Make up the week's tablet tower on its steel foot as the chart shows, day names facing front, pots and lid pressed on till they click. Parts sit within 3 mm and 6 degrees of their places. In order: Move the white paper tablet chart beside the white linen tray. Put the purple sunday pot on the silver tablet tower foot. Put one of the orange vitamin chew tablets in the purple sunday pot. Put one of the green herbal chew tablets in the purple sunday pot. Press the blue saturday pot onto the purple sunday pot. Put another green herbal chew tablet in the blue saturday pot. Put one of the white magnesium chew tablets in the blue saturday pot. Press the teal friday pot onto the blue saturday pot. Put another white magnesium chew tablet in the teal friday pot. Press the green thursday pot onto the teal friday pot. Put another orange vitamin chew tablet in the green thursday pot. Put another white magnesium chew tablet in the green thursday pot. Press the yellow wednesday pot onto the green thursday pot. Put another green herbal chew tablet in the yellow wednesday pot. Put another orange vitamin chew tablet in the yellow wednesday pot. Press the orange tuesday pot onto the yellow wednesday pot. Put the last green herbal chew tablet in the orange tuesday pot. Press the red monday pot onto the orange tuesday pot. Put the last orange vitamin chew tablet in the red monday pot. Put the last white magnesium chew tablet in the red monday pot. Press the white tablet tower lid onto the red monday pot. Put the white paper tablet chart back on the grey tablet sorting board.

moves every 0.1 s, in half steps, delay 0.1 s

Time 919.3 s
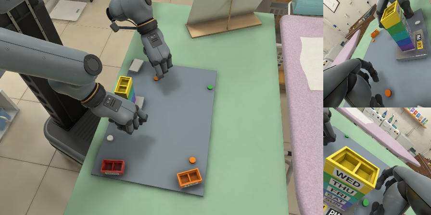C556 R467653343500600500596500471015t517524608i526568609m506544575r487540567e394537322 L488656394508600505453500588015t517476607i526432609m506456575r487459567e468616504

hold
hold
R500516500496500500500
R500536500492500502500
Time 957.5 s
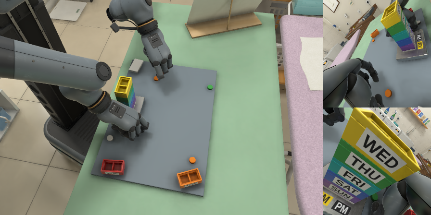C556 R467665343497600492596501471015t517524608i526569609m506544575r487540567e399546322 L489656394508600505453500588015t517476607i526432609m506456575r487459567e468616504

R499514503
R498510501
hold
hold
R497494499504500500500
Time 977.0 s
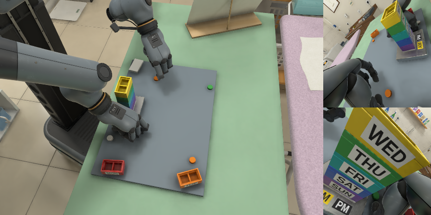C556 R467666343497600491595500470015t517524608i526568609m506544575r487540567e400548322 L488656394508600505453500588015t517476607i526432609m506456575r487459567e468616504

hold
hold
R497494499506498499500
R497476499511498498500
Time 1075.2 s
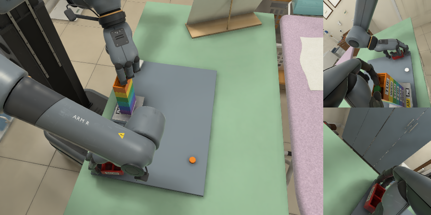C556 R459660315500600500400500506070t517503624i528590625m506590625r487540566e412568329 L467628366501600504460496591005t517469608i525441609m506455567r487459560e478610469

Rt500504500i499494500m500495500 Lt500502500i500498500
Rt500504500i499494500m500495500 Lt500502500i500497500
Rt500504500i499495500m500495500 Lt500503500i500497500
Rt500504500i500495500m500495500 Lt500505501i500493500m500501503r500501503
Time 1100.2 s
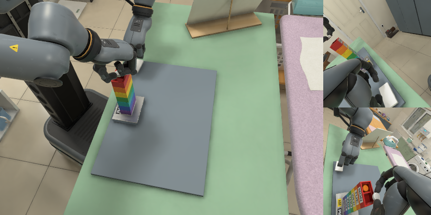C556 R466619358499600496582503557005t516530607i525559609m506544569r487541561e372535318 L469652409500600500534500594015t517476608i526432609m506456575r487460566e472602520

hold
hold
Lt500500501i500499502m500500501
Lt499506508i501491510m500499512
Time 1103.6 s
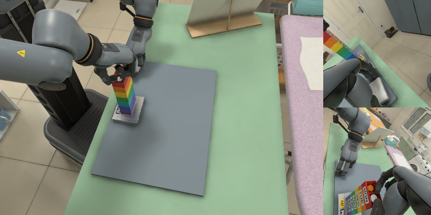C556 R466623360499600496582503557003t517531607i525558609m506544569r487541561e374536318 L469662409500600499534501594067t517494623i527412624m506410624r487460567e469605520

Rt500493501i501509500m500500504r500499504 Lt500495500i499506500m500505500
Rt501496500m500500504r500499504 Lt500495500i499505500m500505500
Ri500503500m500500503r500500503 Lt500501500i500501500m500505500
Lt500501500m500505500
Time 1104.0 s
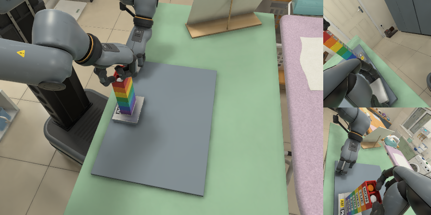C556 R466623360499600496582503557014t517525608i526567609m506544573r487540564e374536318 L468662409500600499534501594056t517490623i527418625m506416624r487460567e469605519

Lm500505500
Rm500500501r500500501 Lt500499500m500500501
Lt500494500i500502500m500501500r500500499
Lt500493500i500503500r500500497
R500498500 L500500500t500490500i500504500m500503499
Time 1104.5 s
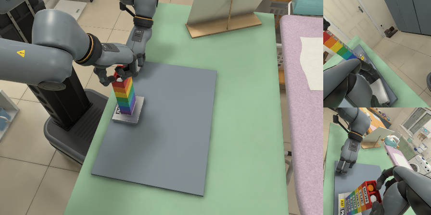C556 R466623360499600496582503557014t518525608i526568609m506544575r487540567e374536318 L469662409500600499534501594056t517491623i527418625m506419625r487460566e469605519

R499492498 L500494500t501479498i499510499m500509498r500500497
R498484497 L500486500t503466493i499517498m500516496r500500497
R491478489503500501500 L500476500t504461490i498520497m500519495r500500497
R482476478 L499468498t504460489i498521496m500521494r500500497
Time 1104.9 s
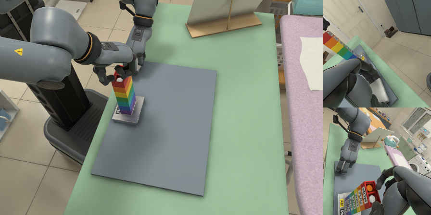C556 R465621360499600496582503557014t518525608i526568609m506544575r487540567e373535318 L469661409499600500534501594052t516488624i527419625m506419624r487460562e470604520

R465482456502500499500 L500450496500498500500i498522496r500500497
R448492435502500499500 L499430491
R439506424 L499414482500496500500r500499498
R437518421503500501500 L498406473500494500500
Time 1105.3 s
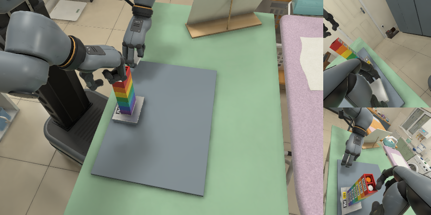C556 R459617351500600498582501557014t518525608i526568609m506544575r487540567e361537318 L469650409500600499533501594051t516487624i527419625m506419624r487460559e472601520

R439526420 L499406466501492502500
R442530421 L500410456501492502500r500499499
R445536426 L499414447500494500500
R449540433 L498420438500494500500
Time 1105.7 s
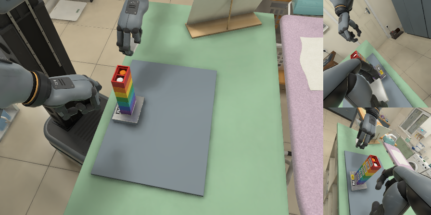C556 R445622334500600500582500557014t518525608i526568609m506544575r487540567e347540320 L468630401499600500528501596051t516487624i527419625m506419624r487459557e479598512

R462538451 L500428428500494500500
R477530469 L499438419500494500500
R490516487 L498448413500494500500
R498506497 L500460409500492500500
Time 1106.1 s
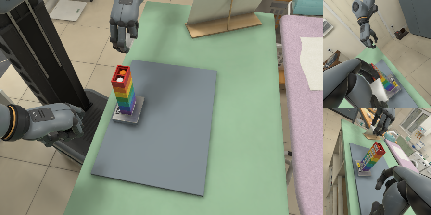C556 R437629323500600500582500557014t518525608i526568609m506544575r487540567e342542321 L468614386500600500524500597051t516487624i527419625m506419624r487458557e488596493

R500500500 L499480408498494501500
L498498413497494499500
L497514439
L500524468
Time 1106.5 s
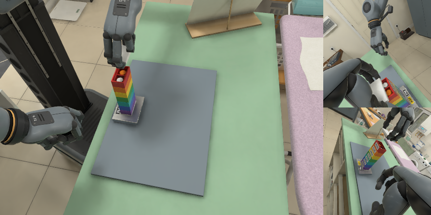C556 R436630322500600500582500557014t518525608i526568609m506544575r487540567e342542321 L468609366499600501519499598051t516487624i527419625m506419624r487458557e490592472

L501520490
hold
hold
L500500500
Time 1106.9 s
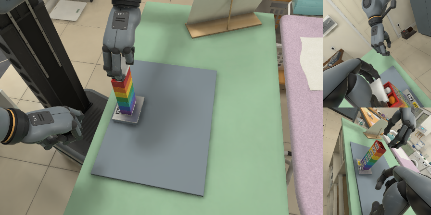C556 R436630322500600500582500557014t518525608i526568609m506544575r487540567e342542321 L468612362500600500519500598051t516487624i527419625m506419624r487458557e489593469

Lt506461489m500521495r500499499
L494506501
L487510505500498500500
L486516508
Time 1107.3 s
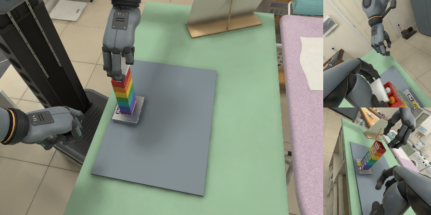C556 R436630322500600500582500557014t518525608i526568609m506544575r487540567e342542321 L467613362500600500519500598051t517487624i527419625m506419624r486457556e489594469

L490520506
L497520502
L499518498
L500516500
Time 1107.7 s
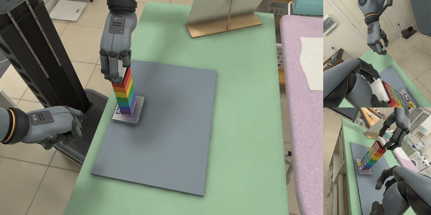C556 R436630322500600500582500557014t518525608i526568609m506544575r487540567e342542321 L465617363500600500518500598051t518487624i527419625m506419625r486457556e488596471

L500516500
L501518502
L501524502t503460489
L501528502
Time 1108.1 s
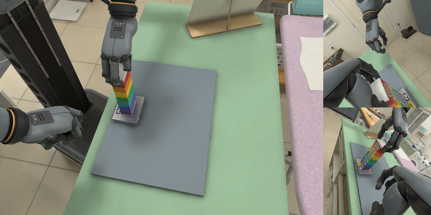C556 R436630323500600500582500557014t518525608i526568609m506544575r487540567e342542321 L465619363500600499518501598051t518487624i527419625m506419624r486457556e487597471

L500532500
L503530501
L503530501
hold
hold
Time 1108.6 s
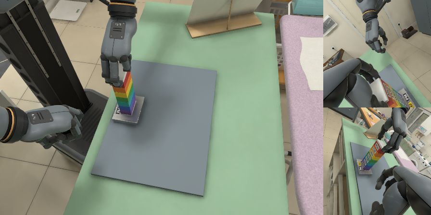C556 R436630323500600500582500557014t518525608i526568609m506544575r487540567e342542321 L465620363501600498518502598051t516488624i527420624m506420624r486457556e487597471

L502518499501500502500
L502506499500500500500
L502500499
L499496498
hold
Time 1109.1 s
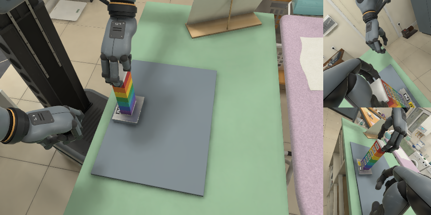C556 R436630322500600500582500557014t518525608i526568609m506544575r487540567e342542321 L465620363501600499518501598051t517488624i527420624m506420625r486457556e487597471

hold
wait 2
Lt502469493i499516498m500515496
L499500498500500500500t501489499i500505500m500505499
Lt500501500i500499500m500499500
